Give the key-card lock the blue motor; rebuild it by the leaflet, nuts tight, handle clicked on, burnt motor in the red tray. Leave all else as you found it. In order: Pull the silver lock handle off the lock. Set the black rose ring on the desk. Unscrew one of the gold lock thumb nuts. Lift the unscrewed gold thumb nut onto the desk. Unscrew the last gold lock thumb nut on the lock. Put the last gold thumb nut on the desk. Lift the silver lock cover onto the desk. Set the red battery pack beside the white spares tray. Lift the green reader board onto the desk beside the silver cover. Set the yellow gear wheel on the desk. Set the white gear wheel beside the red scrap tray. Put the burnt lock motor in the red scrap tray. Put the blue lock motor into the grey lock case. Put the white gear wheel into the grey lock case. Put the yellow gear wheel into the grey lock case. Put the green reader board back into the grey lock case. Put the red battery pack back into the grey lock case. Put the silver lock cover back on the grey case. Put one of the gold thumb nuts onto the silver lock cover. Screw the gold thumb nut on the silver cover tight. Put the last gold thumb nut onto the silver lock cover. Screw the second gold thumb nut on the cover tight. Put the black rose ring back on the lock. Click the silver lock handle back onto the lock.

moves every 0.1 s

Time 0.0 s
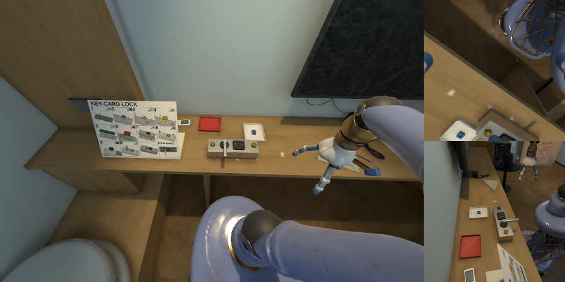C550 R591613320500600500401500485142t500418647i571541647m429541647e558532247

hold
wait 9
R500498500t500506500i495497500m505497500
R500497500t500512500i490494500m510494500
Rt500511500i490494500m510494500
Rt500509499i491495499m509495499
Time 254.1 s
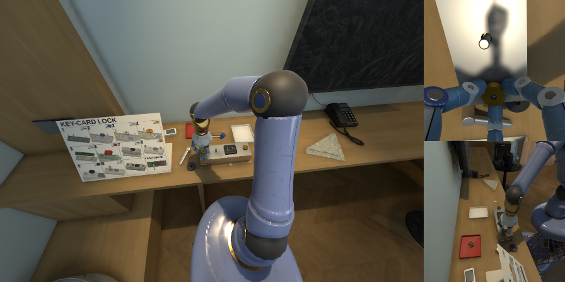C550 R489652361500600500443500418021t500481646i516508646m485510646e532538313

R500499500501560501500t500509496i487494494m510492495
R500499501501561501500t500510496i486494494m511491494
R500499501500561501500t500511495i486493493m512491493
R500499500500561501500
R500499500500561500500
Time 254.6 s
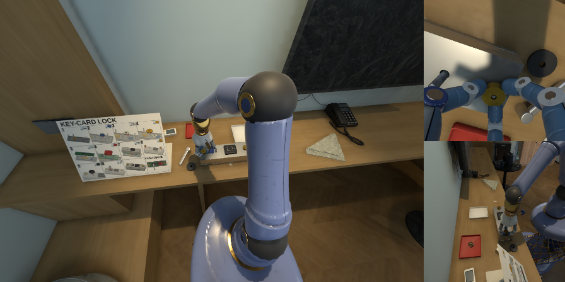C550 R489652361500600500400500504021t500482646i516509646m485510646e526537309

R500499500501561500500
R500499500501561501500
R500499500501561501500
R500499500500561501500m511490493
R500499500500561501500
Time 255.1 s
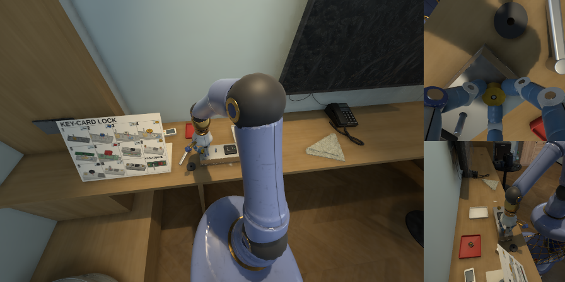C550 R489652362500600500471500596021t500482646i516509646m485510646e520536307

R500499500500560500500
R500499500500561500500
R500499500501561500500
R501499500501562501500
R500499500501562501500
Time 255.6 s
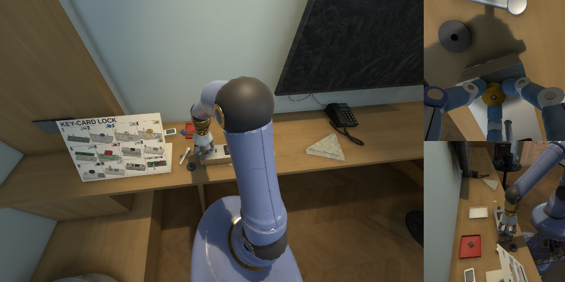C550 R489652362500600500574500568021t500482646i516509646m485510646e515536304

R500499500500561500500
R500499500500561500500
R500499499500560500500
R500499499501561500500
R500499500501562500500
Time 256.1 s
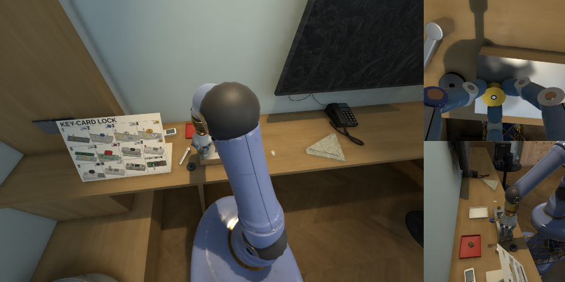C550 R490652362500600500593500463021t500482646i516509646m485510646e509537301

R500499500500558501500t500508497i489495495m509492495
R500499500500538501500t500503499i496498499m503497499
R499499500500514500500t500499500i501500500m499500500
R500499500500481499500t500499500i501500500m499500500
R500499500500454499500t500498499i501501499m498500499
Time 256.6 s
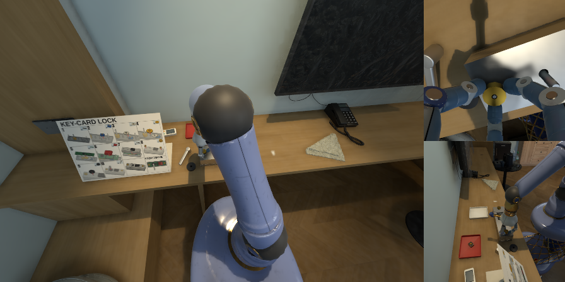C550 R489652362500600500575500434024t500480647i518510647m483510647e506537300

R500499500500441500500t500498499i501501499m498501499
R500500500500440500500t500495500i505503500m496503500
R500500500500439499500m495503500
R500499500500439499500m497502500
R500499500500439500500
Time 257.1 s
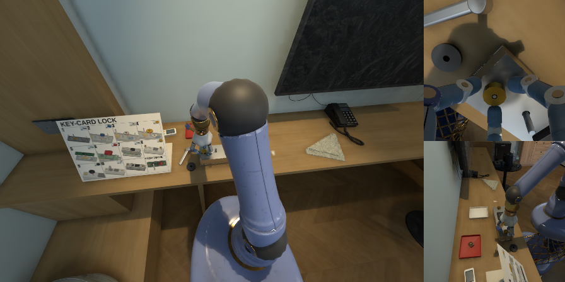C550 R489652362500600500593499538035t500475646i522513647m478513646e512536303

R501500500499440500500
R501500500499438499500
R500500500500440499500
R500500500500440500500
R500500500499440500500
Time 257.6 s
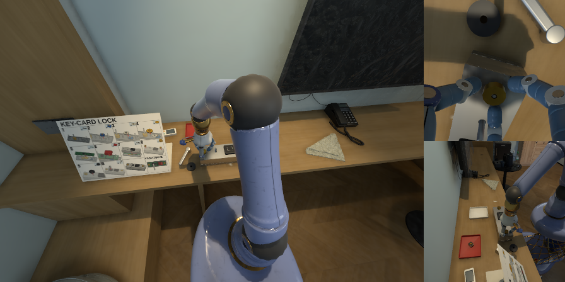C550 R489652362500600500496500600036t500475646i522513647m478513646e518536305

R500500500499439499500
R500500500500440499500
R500500500500440499500
R500499500499438499500
R500500500499438499500
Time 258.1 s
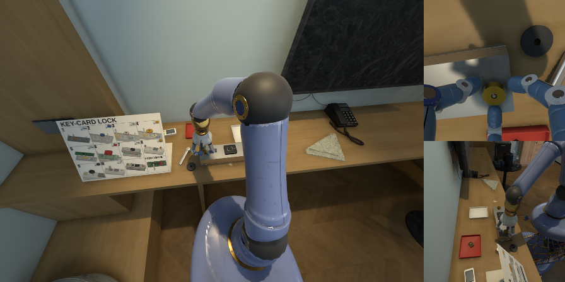C550 R489651361500600500414500551036t500475646i522513647m478513646e523536308

R500500500499439499500
R500500500499439499500
R500500500499439500500
R500500500499439500500
R500500500500439499500t500501500i499499499m501499500
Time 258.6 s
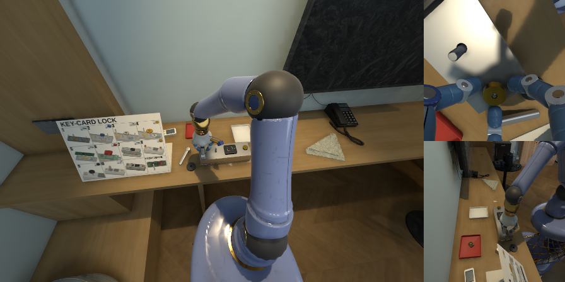C550 R489651361500600500424500435035t500475646i522513647m478513646e529537311

R500500500500439499500t500503499i495497498m503498499
R500500499499443499500t500501500i498499500m501499500
R500500500499460500500t500504501i497498501m503498501
R500500500500480500500t500503501i497498501
R500499500500493500500t500505500i496498500m504498500
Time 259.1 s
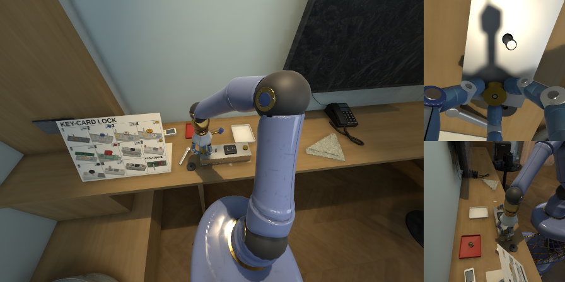C550 R489651361500600500486500401027t500479647i518510647m481511647e534539314

R500499500500498500500t500506500i495497500m505497500
R500500500t500505500i499500500m505497500
Rt500502499i497498498m502498499
R500500500500505500500t500505497i491495495m507496496
R500500500500525500500t500509496i488492494m510494494
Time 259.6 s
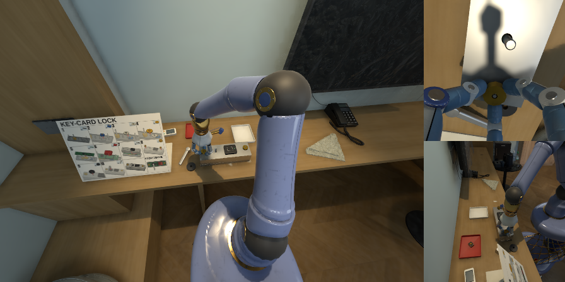C550 R489651361500600500480500402022t500482647i517510647m484510647e534539314

R501500500501547501500t500508496i489494495m509494495
R501500500501559501500i489494495m509493495
R501499500501561501500t500509496i487494494m510492495
R501499500500560501500t500510495i487493493m512492493
R501499499500561501500i486492493m512491493
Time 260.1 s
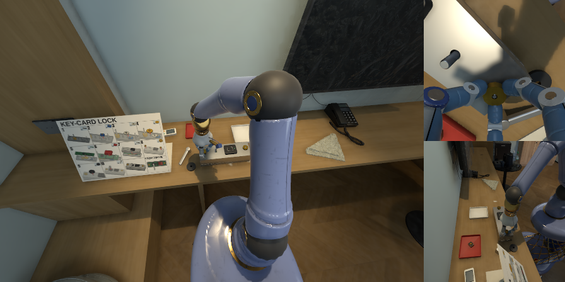C550 R489652361500600500405500470021t500482646i516510646m484510646e528537311

R500499499500562501500
R500499499500562500500
R501499499500561500500
R501499499501561500500
R500499499501561501500
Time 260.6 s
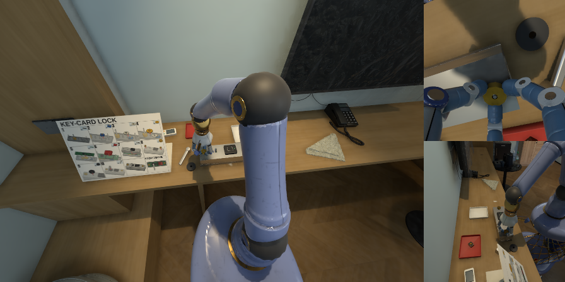C550 R489652361500600500432500573021t500482646i516510646m484510646e522536307

R500499499500562501500
R500499499500562501500
R500499499500561500500
R500499499501561500500
R500499499501562501500
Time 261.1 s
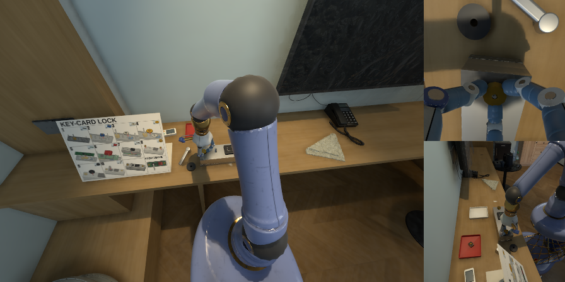C550 R489652361500600500536500593021t500482646i516509647m484510646e517536305

R500499499500561501500
R499499499500562501500
R499499500500561500500
R500499500500561500500
R500499500500562501500
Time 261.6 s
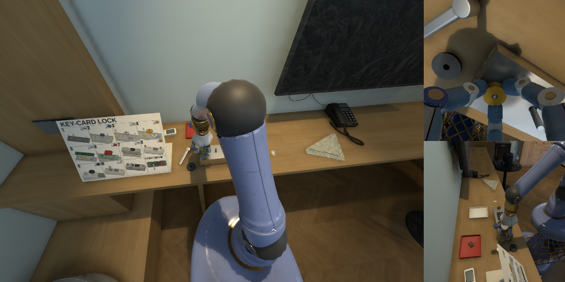C550 R489652361500600500600500508021t500482646i516509647m484510646e512537302

R500499500501562501500
R499499500500561500500m511490493e484503493
R500499500500557500500t500508497i489494495m509492495
R500499500500540500500t500503499i496498499m503497499
R500499500500515500500t500499500i501500500m500501500
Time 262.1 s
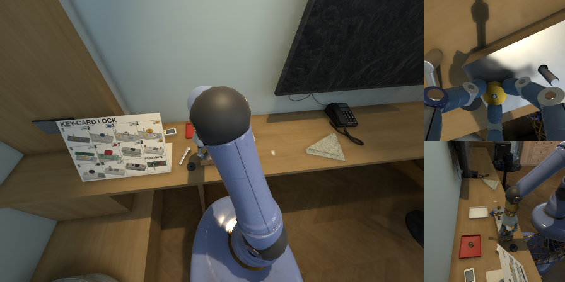C550 R489652362500600500567500426022t500481647i517509647m484510647e505538299

R500500500500481500500i501501500m499501500
R500500500500454500500t500498499i501501499m498501499
R501500500500442499500t500498500i502500500
R500500499500440499500t500495500i505502499m495502500
R500499499500438499500
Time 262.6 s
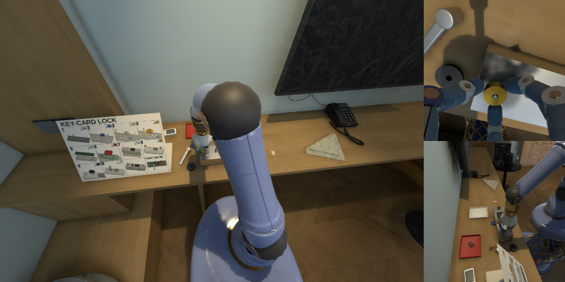C550 R489652361500600500600500504031t500477646i521512646m480512646e509537301

R501499500500439500500t500496500i503502500
R501500501500438500500
R500500501500439499500
R499500500499439499500m499500500
R500499500499440499500
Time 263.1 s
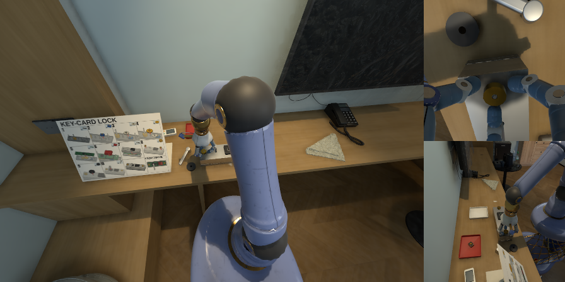C550 R489652361500600500539500592036t500474646i523513647m478513646e515536304

R501500500499440500500
R500500500500440500500
R500500500500440499500
R500500500500439499500
R500500500499439499500
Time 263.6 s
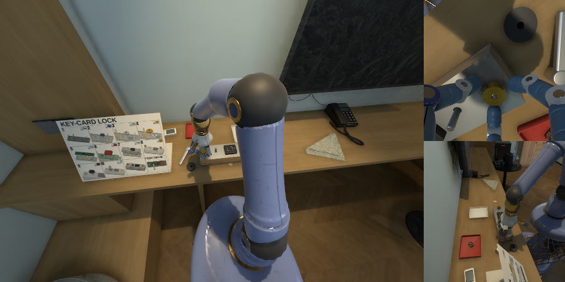C550 R489652361500600501444499583036t500474646i523513647m477513646e521536307

R500500500499439499500
R500500500499440499500
R500500500499439499500
R500500500500439499500
R500499499500439500500
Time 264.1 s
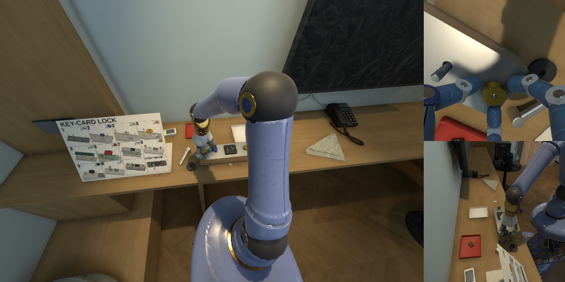C550 R489652361500600500403500474036t500474646i523513647m477513646e526537310

R500499499499439499500
R500500500499440499500t500502500i498499500m501499500
R500501500499440499500t500503499i495497498m504498498
R500500500499443500500t500501500i498499500m502499500
R500500500500461500500t500504501i496498501m503499501
